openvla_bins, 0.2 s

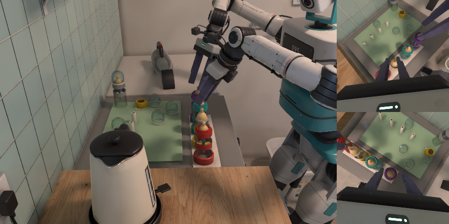R 109 -110 1287, -28 90 33, -41 -42 81, 67. L 113 -45 1103, -36 63 69, 62 -39 68, 26. Base. Camera 679, -4 -88 -47

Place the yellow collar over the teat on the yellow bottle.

103 116 138 128 137 133 134 126 129 101 129 122 127 52 128 128 128
